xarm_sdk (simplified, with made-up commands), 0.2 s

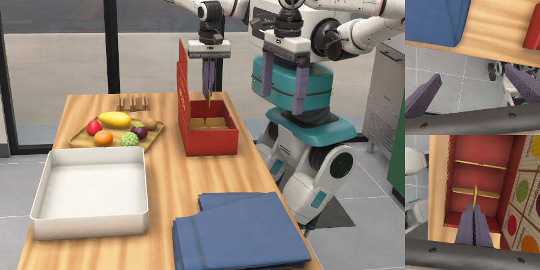R 340 -33 139, 0 -1 -100, 95 -32 0, 2. L 339 365 249, 0 0 -100, 0 -100 0, 128. Base. Camera 1058 1346 691, -41 -81 -41, -90 44 3
right.set_servo_cartesian([340.4, -33.1, 139.3, -179.9, 0.4, 71.6])
right.set_gripper_position(13)
left.set_servo_cartesian([338.9, 364.5, 248.7, -179.9, 0.0, 0.1])
left.set_gripper_position(850)
base.move(0.0, 0.0, 0.0)

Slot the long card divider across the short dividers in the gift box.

right.set_servo_cartesian([357.1, -2.7, 132.3, -180.1, 0.0, 71.6])
right.set_gripper_position(2)
left.set_servo_cartesian([339.0, 364.7, 248.7, -180.0, 0.0, 0.1])
